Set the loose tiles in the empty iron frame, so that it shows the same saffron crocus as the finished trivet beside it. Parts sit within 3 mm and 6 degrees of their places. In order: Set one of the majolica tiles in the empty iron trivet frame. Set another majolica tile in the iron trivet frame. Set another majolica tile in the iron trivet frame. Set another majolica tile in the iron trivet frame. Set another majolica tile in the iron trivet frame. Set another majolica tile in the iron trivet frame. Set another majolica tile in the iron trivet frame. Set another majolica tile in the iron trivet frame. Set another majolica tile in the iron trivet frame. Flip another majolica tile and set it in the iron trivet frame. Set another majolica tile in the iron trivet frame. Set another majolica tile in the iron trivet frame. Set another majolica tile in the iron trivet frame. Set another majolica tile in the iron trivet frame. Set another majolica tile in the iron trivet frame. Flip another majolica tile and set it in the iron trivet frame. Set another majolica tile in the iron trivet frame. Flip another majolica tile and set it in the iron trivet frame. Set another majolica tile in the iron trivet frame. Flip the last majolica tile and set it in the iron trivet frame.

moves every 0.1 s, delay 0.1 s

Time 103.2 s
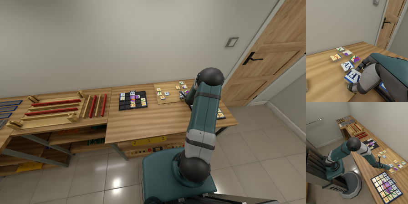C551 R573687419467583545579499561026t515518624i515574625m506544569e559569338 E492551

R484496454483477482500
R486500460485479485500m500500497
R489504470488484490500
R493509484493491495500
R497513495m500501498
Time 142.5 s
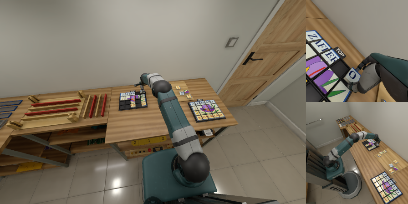C551 R474686441500599487473512595025t515520625i515574625m507544563e512591347 E492551

R501508501500503501500
R501509501
R500506501t500508499i501492499m500501500
R500503500500500500500t500503500i500497500m500501500
Rt500499500i500501500m500499500
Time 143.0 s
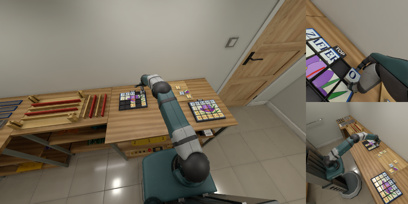C551 R474690442498599487475512596025t515519625i515574625m507545563e512594347 E492551

Rt500497500i500503500m500499500
Rt500496500i500504500
R500500500
Rm500499505
Rm500499506
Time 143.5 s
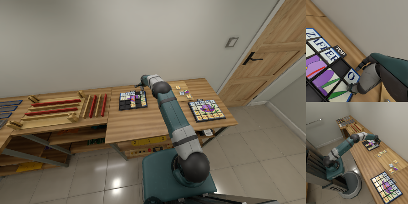C551 R474690441498599487475512596031t515515625i515579626m507544563e512594347 E492551

Rt500497500i500502500m500501507
R500496500m500500506
R503492500t500499500i500501500m500500505
R518492499501501500500
R536493498502503499500m500500502
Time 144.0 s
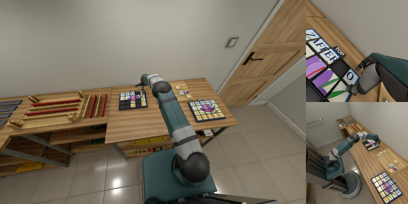C551 R475688441498599487475512596034t515513625i515580626m507543573e512593347 E492551

R551495498502504499500
R561496498502505498500
R566497497503505497500
R567497497503505497500
R567498498502506497500
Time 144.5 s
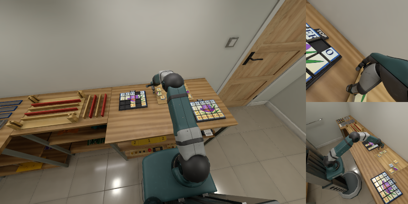C551 R505686440501600492484508598033t515513625i515580626m507543574e524581346 E492551

R568499498502506497500
R568500498503506497500
R568500497503506497500
R568501498502506497500
R567502498502506497500
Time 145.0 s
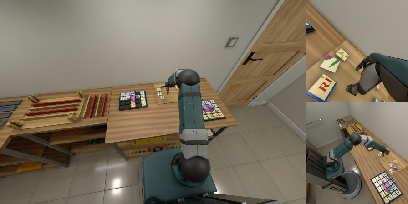C551 R537685439505600497494504600033t515513625i515580626m507543574e539575344 E492551

R567504497502506496500
R565504497502506496500
R553504498501505497500
R539504499501504498500
R521503499
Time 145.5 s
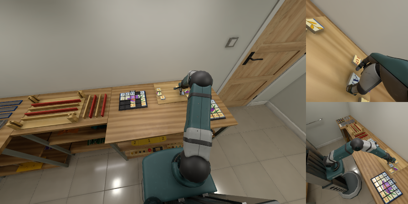C551 R571687438511599499506501600033t515513625i515580626m507543574e553577344 E492551

R508501499
hold
hold
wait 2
R500505500
R501510500
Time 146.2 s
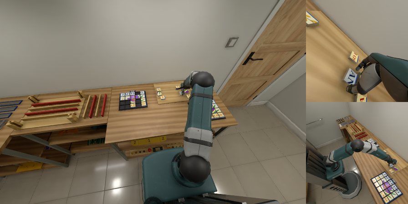C551 R575688437511599499507500600033t515513625i515580626m507543574e556577344 E492551

R501510500t500505499i500496499m500500499
R500506500i500495500m500501500
Rt500512500i500488500
Rt500511500i500489500m500500501
R500500500t500499500i500499500
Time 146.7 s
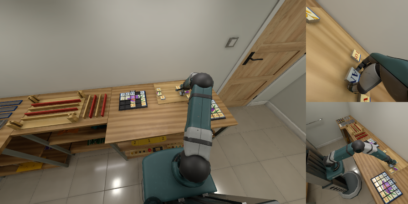C551 R575691438511599499507500600025t515519625i515575626m507544574e556580345 E492551

Rt501503499i501496499m500500499
Rt501507498i501492498m500500497
R499500499500498499500t501510498i501490498
R494500497500489492500m500500497
R490500496501479485500t501511498i501489498m500500497
R488501495503474480500m500500497
